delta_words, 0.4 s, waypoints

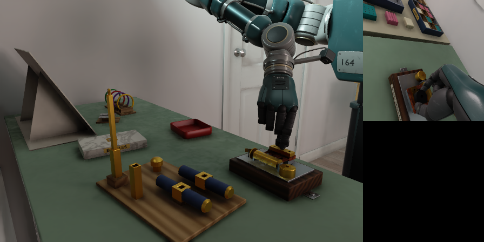R 210 222 573, -1 100 0, -24 0 -97, 12, tips 14 28 124, 15 64 125, 7 45 63, -10 43 56, -22 42 51. Base. Camera 1143, -1 29 96, 100 2 0

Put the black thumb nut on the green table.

R right 2 up 6 ccw 5 close 12t500517496i503483495m500500501r500500500l500500500 B499499500
